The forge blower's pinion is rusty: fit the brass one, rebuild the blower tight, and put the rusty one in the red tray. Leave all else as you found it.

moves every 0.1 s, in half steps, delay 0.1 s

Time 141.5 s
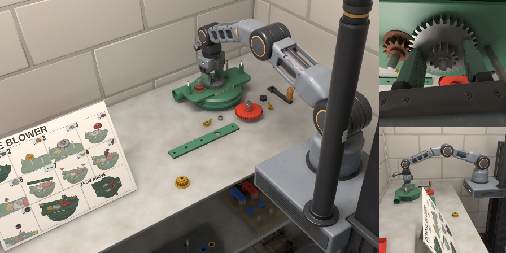C538 R508736613500600500573500568056e550660543

hold
R500500500500500500460
R500498500500500500460
R500498500500500500461
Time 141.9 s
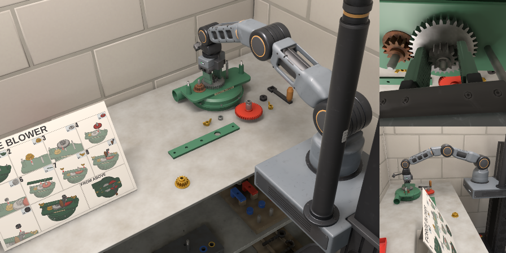C538 R509736613500600500573500568038e550660544

hold
hold
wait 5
R500486500
R500474500
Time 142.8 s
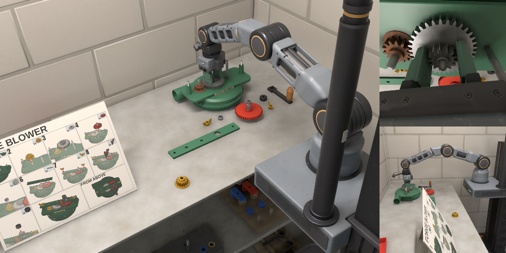C538 R509735613500600500573500568038e550660543

R500456500
R500448500
R498442499
R493444491
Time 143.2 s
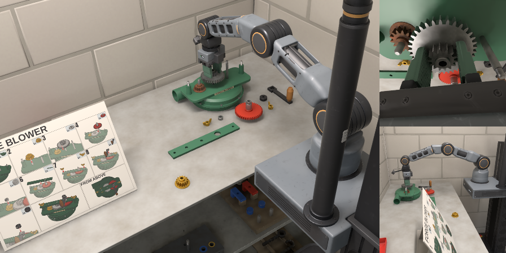C538 R508726613500600500573500568038e551656542

R477452468
R459462443
R443472424500502500500
R436484416
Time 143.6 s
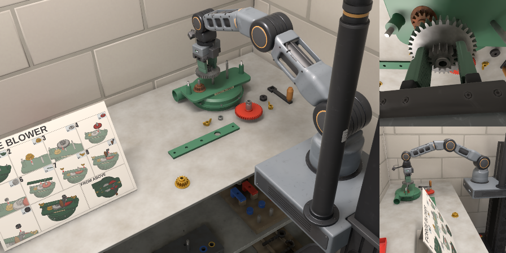C538 R500718603500600501574500567038e548648536

R437498411
R437508411
R439526415499502502500
R440542420
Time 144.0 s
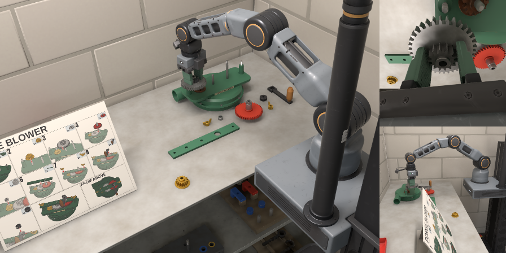C538 R487721584500600500575500567038e543643527

R449562433
R458576445
R472590460
R482592475
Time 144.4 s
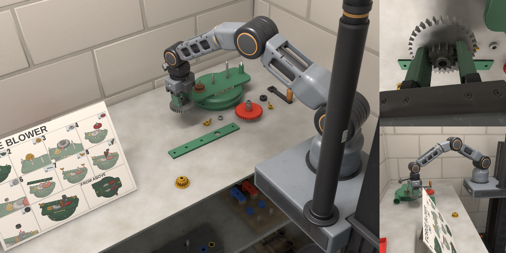C538 R477738572500600500575500566038e535648524

R492578486
R498556496
R500532500
R502518501
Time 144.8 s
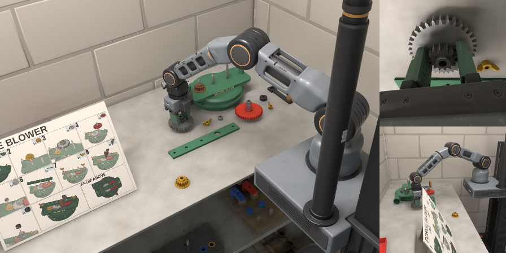C538 R476752570500600500575500566038e532656525

R502506501
hold
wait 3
R501500498500502500518
hold
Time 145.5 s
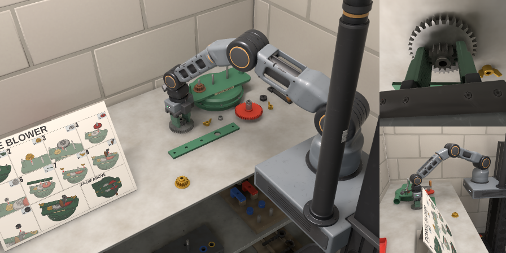C538 R476753570500600500575500566038e532657526

hold
hold
hold
R500500500
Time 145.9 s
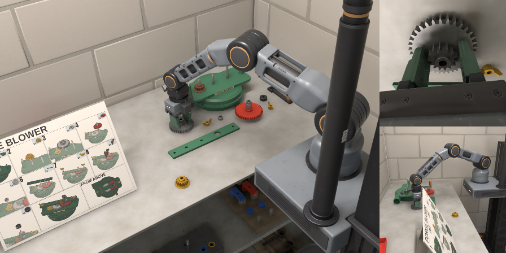C538 R476753570500600500575500566053e532657525

hold
hold
R500488500
R500466500
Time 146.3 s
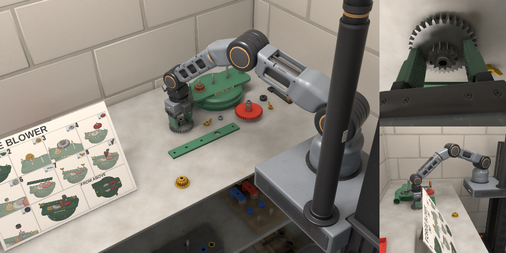C538 R476752570500600500575500566056e532656525

R502440501500498500500
R506420506500494500500
R512412519500488500500
R520410533498478499500
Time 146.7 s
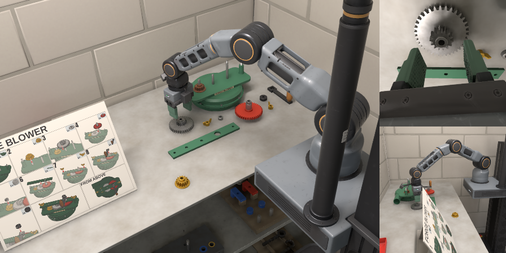C538 R477737572499600500572500569056e536648524

R531420549499464497500
R541438564501450498500
R547462577500442500500
R552482584500438500500
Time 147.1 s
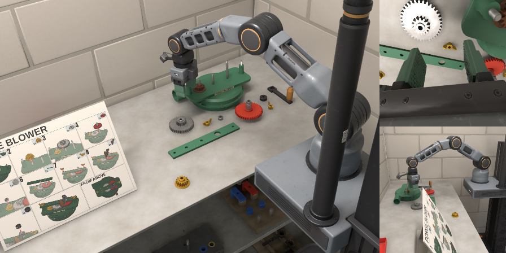C538 R485723585500600500545500589056e542645528

R554502586500438500500
R552516584500438500500
R544524570501446498500
R531528549501462498500
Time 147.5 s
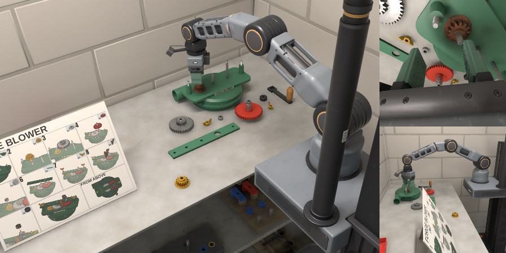C538 R496725602500600500503500600056e546653537

R517522526500478500500
R507512511
R502502504
hold
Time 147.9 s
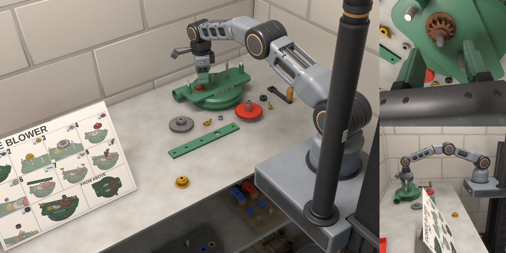C538 R499728606500600500493500600056e546656539

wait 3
R498500499
R498502499
hold
hold
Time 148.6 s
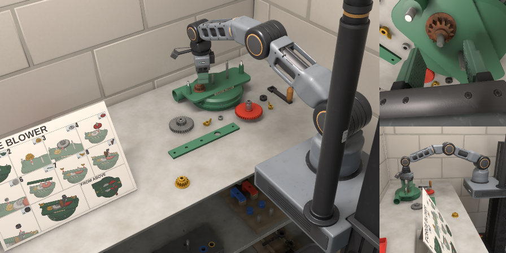C538 R498729605500600500493500600056e546656539

hold
R488514500
R478528498501498498500
R478538498
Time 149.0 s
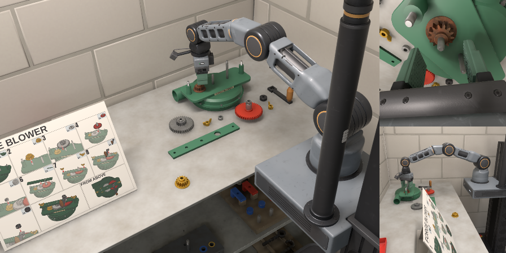C538 R496732605500600500493500600056e545660539

R491536499
R500532500
R500524500
R500514500
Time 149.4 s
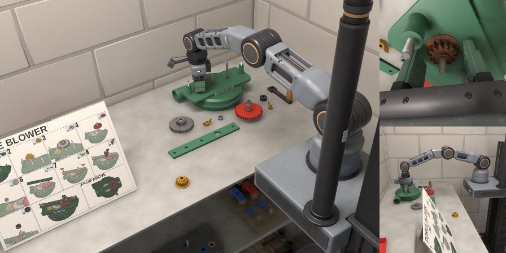C538 R495738605501600500492500600056e543664540

hold
R500500500
R500500500500500500460
R500500500500500500460
R500500500500500500460
hold
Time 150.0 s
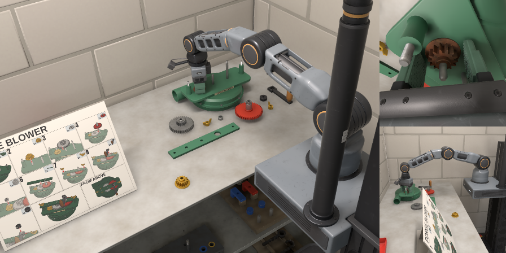C538 R495739605501600500492500600055e543664540

R500500500500500500460
R500498500500500500460
hold
hold
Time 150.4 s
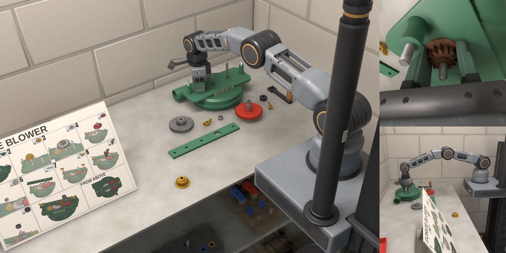C538 R495739605501600500492500600038e543664540

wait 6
R502488501
R502476501
R500464500
R500458500
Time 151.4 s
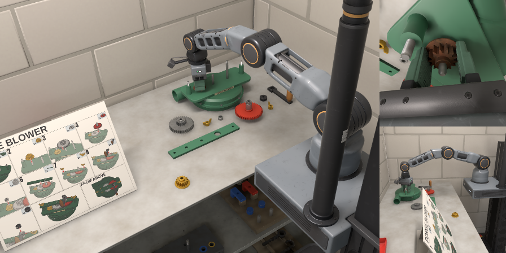C538 R495736605500600500492500600038e544662540

R500448500
R499440495500502500500
R488442477500508500500
R475454455500516500500
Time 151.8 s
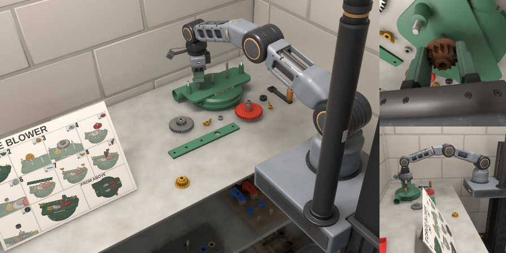C538 R495725605500600500494500600038e544656537

R461480433500524500500
R453508419500530500500
R451530415499532502500
R451540415499530502500
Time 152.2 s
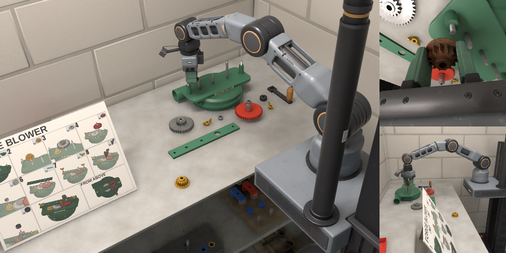C538 R486723590500600500512499599038e541648529

R454544417500530500500
R455548420500530500500
R456550421500528500500
R456554421499528502500
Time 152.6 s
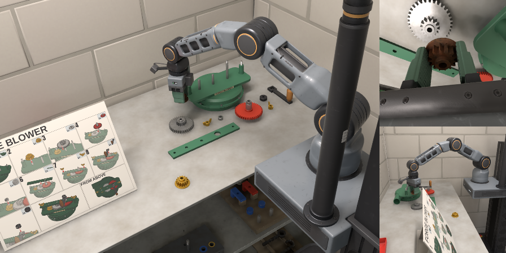C538 R476733572500600500534499594038e535648522

R455558422499528502500
R456558425500528500500
R460558430500526500500
R465556437499522502500
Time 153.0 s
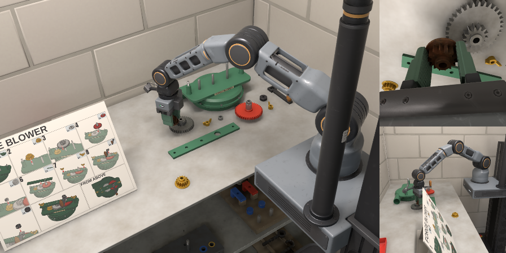C538 R466745556500600500553499585038e527653516

R475548455499516502500
R485536477500508500500
R495524492
R501518498
